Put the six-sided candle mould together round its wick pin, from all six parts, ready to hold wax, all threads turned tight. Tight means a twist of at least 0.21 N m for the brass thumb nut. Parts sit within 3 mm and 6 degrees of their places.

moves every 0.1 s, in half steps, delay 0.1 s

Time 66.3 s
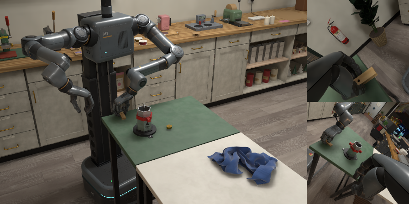C528 R418676567500600500591500542014t517531623i525562625m506562624r486562621e351622627 L451729651500600499594500535025t517473623i526431625m506432624r487459566e529669727

Lt500497500i499506500m500505500
Lt500496500i499507500m500505500
Lm500505500
Lt500499500i500502500m500501500
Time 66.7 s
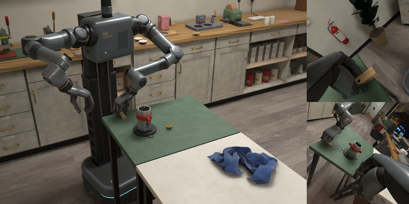C528 R418676567500600500591500542014t517531623i525562625m506562624r486562621e351622627 L451729651500600499594501535019t517472624i525436625m506437625r487459566e529669727

Lt500492498i500504498m500503498r500500499
L503504500t501485496i499507497m500506497r500500497
Lt502480494i499509497m500508496
Lr500500497
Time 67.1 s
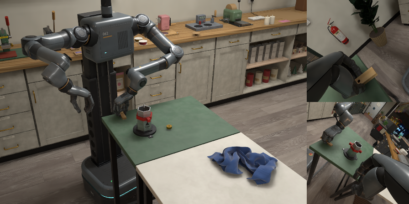C528 R418676567500600500591500542014t517531623i525562625m506562624r486562621e351622627 L451729651500600499594500535017t517471624i525437625m506438624r487459564e529669727

Li499510497m500509497r500500497
hold
Lr500500497
hold
L500500500r500499497
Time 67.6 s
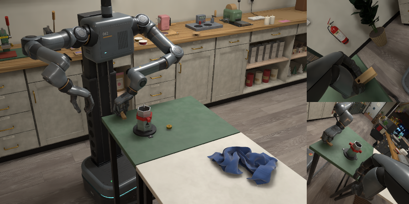C528 R418676567500600500591500542014t517531623i525562625m506562624r486562621e351622627 L451729651500600499594500535017t517471624i525438625m506438625r487459561e529669727

L500488500
L500468497
L504436495r500499498
L508412491500498500500
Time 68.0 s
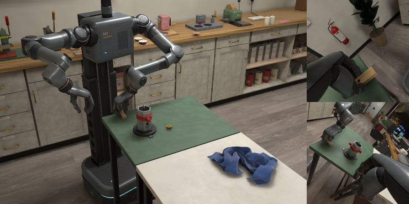C528 R418676566500600500591500542014t517531623i525562625m506562624r486562621e351622627 L451726651500600499594500535017t517471624i525438625m506438625r487458558e530668727

L519398478500496500500
L528394467e519446476
L538402454503498500500
L547412443503496500500
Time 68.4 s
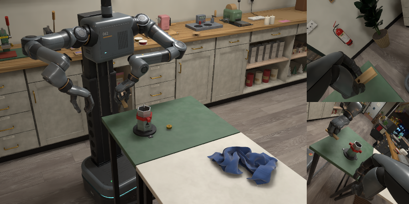C528 R418676567500600500591500542014t517531623i525562625m506562624r486562621e351622627 L455705647500600499593500537017t517471624i525438625m506438625r486458556e534659724

L556426431500496500500
L564440422500496500500
L571456418500496500500
L571470415500496500500
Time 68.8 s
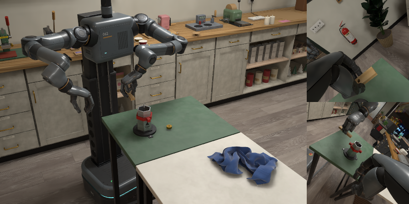C528 R418676567500600500591500542014t517531623i525562625m506562624r486562621e351622627 L467688633500600500592500540017t517471624i525438625m506438625r486458556e534649717

L568486417
L564500425499498498500
L546512448499498498500
L526516471
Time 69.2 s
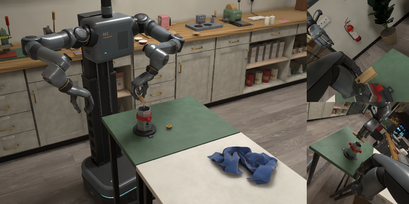C528 R418676566500600500591500542014t517531623i525562625m506562624r486562621e351622627 L481685615499600501591500541017t517471624i525438625m506438625r486458556e528645707

L512510489
hold
hold
hold
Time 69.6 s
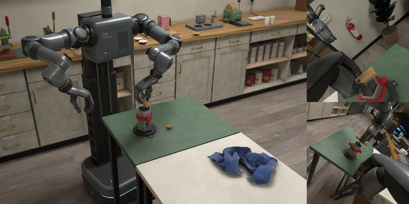C528 R418676566500600500591500542014t517531623i525562625m506562624r486562621e351622627 L485687611500600500591500542017t517471624i525438625m506438625r486458556e525645705

L500502500
L498504501497498500500
L498508501
L500508503497498500500e506500505
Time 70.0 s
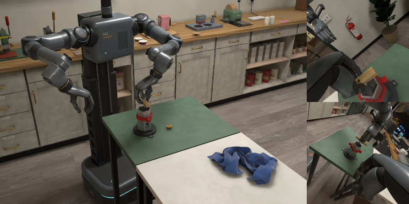C528 R418676566500600500591500542014t517531623i525562625m506562624r486562621e351622627 L485687611500600499591500542017t517471624i525438625m506438625r486458556e526645706

L500510503497500500500e505498504
L498510501
L498512501
L500512500
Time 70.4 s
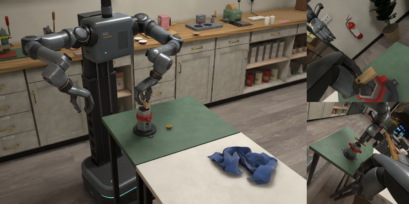C528 R418676566500600500591500542014t517531623i525562625m506562624r486562621e351622627 L485689611500600498590501543017t517471624i525438625m506438625r486458556e526645707

L500510500
L500510500
L498510501
L498512501
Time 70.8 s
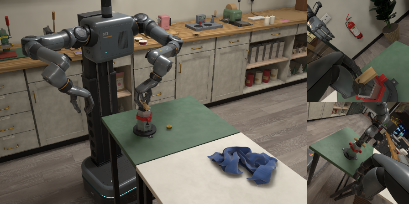C528 R418676566500600500591500542014t517531623i525562625m506562624r486562621e351622627 L485692611500600498590501543017t517471624i525438625m506438625r486458556e526647707

L500512500
L500510500
L501510502
L501508502
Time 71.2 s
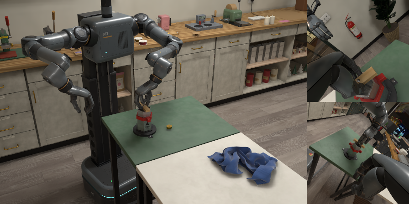C528 R418676566500600500591500542014t517531623i525562625m506562624r486562621e351622627 L484694611500600498590501543017t517471624i525438625m506438625r486458556e526648707

L500506500
hold
hold
Lt501486496i500507498m500506497
Lt500495499i500502499m500502499
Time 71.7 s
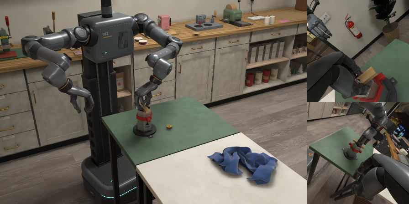C528 R418676567500600500591500542014t517531623i525562625m506562624r486562621e351622627 L484696611500600498590501543017t517471624i525438625m506438625r486458556e525648707

Lt500501500i500499500m500499500
Lt500501500i500499500m500499500
Lt500502500i500498500m500498500
Lt500502500i500498500m500498500
Lt500505500i501494500m500494500r500501502
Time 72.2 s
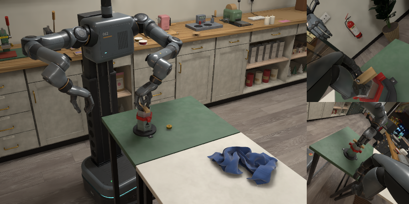C528 R418676566500600500591500542014t517531623i525562625m506562624r486562621e351622627 L484696611500600498590501543021t517474624i525435625m506436625r486458556e525648707

Lt500504500i500495500r500501505
Lt500501500r500500506
Lr500501506
L500498500r500501505
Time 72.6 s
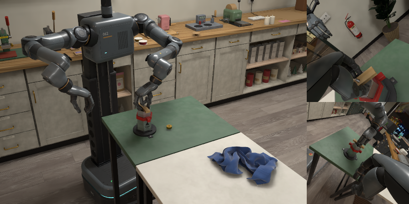C528 R418676567500600500591500542014t517531623i525562625m506562624r486562621e351622627 L485696611500600498590501543029t517477624i525432624m506431625r487458562e525648707

L500486500i500498500r500501504
L501470502500498500500t500502500i500496500m500498500
L507450502500494500500t500508500i501492500m500492500
L520438503500488500500
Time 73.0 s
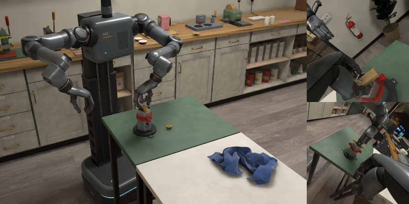C528 R418676566500600500591500542014t517531623i525562625m506562624r486562621e351622627 L485692611500600498590501544032t517477624i526428625m506429625r487460566e526647707

L553448508500478500500
L581472512500468500500
L594510515501460502500e540500550
L589544516503454500500
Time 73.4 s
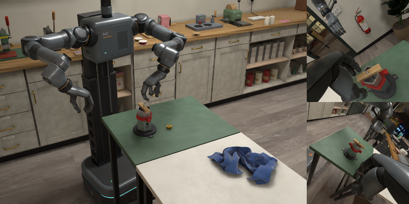C528 R418676566500600500591500542014t517531623i525562625m506562624r486562621e351622627 L497683613501600498580501560045t517484624i526423625m506422625r487460566e532644712

L574568512503452500500
L559582509500452500500
L543594508500452500500
L532598506500454500500
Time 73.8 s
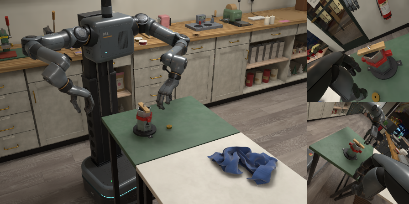C528 R418676566500600500591500542014t517531623i525562625m506562624r486562621e351622627 L513698616500600499554500584045t517484624i526422625m506422625r487460566e537649723

L521602505500460500500
L512598503500466500500
L506576501500476500500
L500548500499488498500
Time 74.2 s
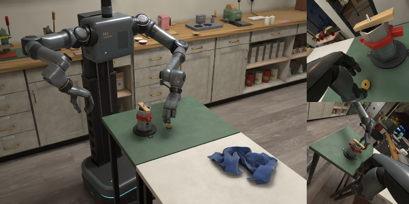C528 R418676567500600500591500542014t517531623i525562625m506562624r486562621e351622627 L517719617499600500528500596045t517484624i526422625m506422625r487460566e535659728

L499524498499496498500
hold
L500498500
hold
hold
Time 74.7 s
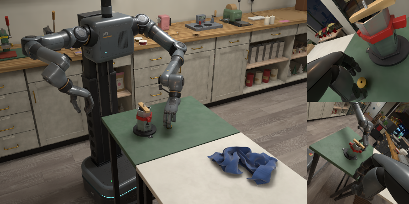C528 R418676566500600500591500542014t517531623i525562625m506562624r486562621e351622627 L517723616500600500524500597045t517484624i526422625m506422625r487460566e534662728

hold
L502510499t500497500m500501500
L503522498t500492499i500503500m500503499r500500499
L502528499t500497500i500502500m500503500r500500501
L500524500499500498500t500496500i500502500m500502500r500500501
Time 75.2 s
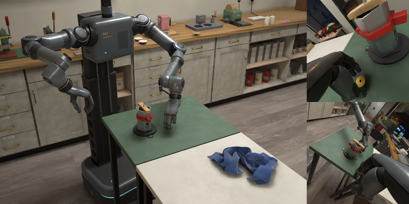C528 R418676567500600500591500542014t517531623i525562625m506562624r486562621e351622627 L518726616500600500524500597039t517479623i526424625m506424624r487460566e533663727

L500514503t501492499i500504499m500504499r500500498
Lt500502500i500501500m500501500r500501500
L500504500r500500501
Lt500501501i500501501m500501501r500500501
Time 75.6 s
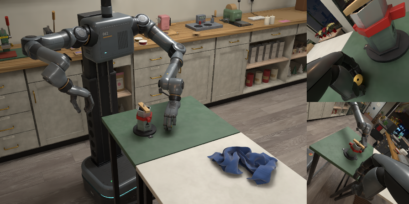C528 R418676567500600500591500542014t517531623i525562625m506562624r486562621e351622627 L517728616501600499524501597033t517476623i526426624m506427624r487460566e532664727

Lt500497500i500504500m500505500
Li500504500
Lt500495500i499505500m500505500
Li500505500m500505500
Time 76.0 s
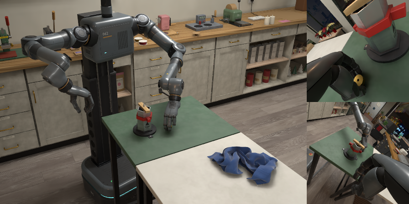C528 R418676567500600500591500542014t517531623i525562625m506562624r486562621e351622627 L517728616501600499524501597030t517477623i526430625m506431624r487460567e532664727

Lt500496500i500505500m500505500
Lt500495500i500505500m500502500
Lt500499500i500501500
Lt500492498i500502499m500503498r500500499
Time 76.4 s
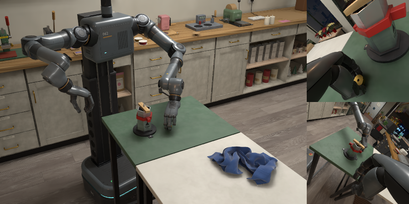C528 R418676567500600500591500542014t517531623i525562625m506562624r486562621e351622627 L517728616501600499524500597025t517476624i525434625m506434625r487460567e532664727

Lt501486496i500505498m500506497r500500497
Lt501482495i499507498m500508497
Lt502484496r500500497
Li499507498r500500497
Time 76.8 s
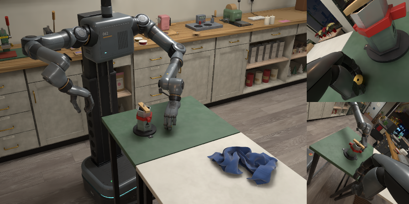C528 R418676567500600500591500542014t517531623i525562625m506562624r486562621e351622627 L517728616501600499524500597022t516473623i525434624m506435624r487460564e532664727

Lr500500497
Lr500500497
L500500500
L500484500500498500500r500499497
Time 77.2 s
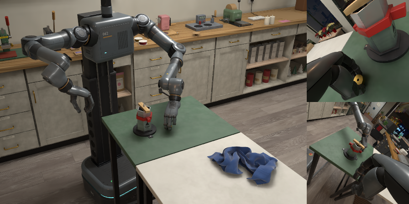C528 R418676567500600500591500542014t517531623i525562625m506562624r486562621e351622627 L517728616501600499524500597022t517473623i525434624m506435624r487460560e532664727

L497462500500494500500e514484505
L489426498500480500500
L475400496500466500500r500499499
L458394494500456500500
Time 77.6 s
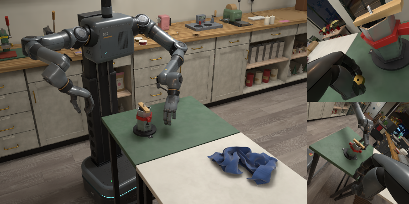C528 R418676566500600500591500542014t517531623i525562625m506562624r486562621e351622627 L516717616501600500514500599022t517473623i525434624m506435624r487459558e534662728

L443402490500450500500
L430410487500446500500
L422418486501446502500
L412430486501452502500
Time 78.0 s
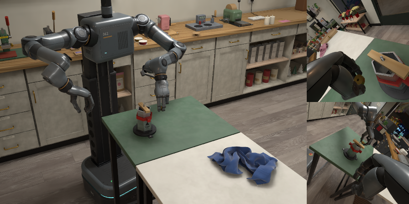C528 R418676567500600500591500542014t517531623i525562625m506562624r486562621e351622627 L503697614500600499477501597022t517473623i525434624m506435624r487458557e532661723

L410440487502458499500e452484429
L426466490502470499500e458486444
L451488494500484500500
L478500497500494500500
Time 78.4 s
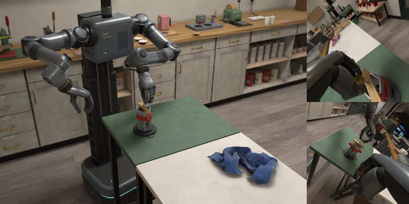C528 R417676566500600500591500542014t517531623i525562625m506562624r486562621e351622627 L486687611500600500451500587022t517473623i525434624m506435624r487458557e523658710

L494500499
hold
hold
hold
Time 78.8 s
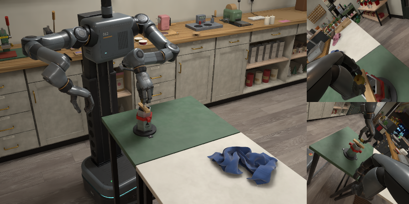C528 R418676567500600500591500542014t517531623i525562625m506562624r486562621e351622627 L485687611500600500450500587022t517473623i525434624m506435624r487458557e521658708

L500502500
L501506502499500498500
L502510503
L501510502
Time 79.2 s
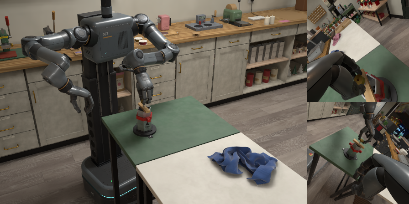C528 R418676566500600500591500542014t517531623i525562625m506562624r486562621e351622627 L485688611501600499450501587022t517473623i525434624m506435624r487458557e521659708

L500510500
L498510501
L498510501
L501510502
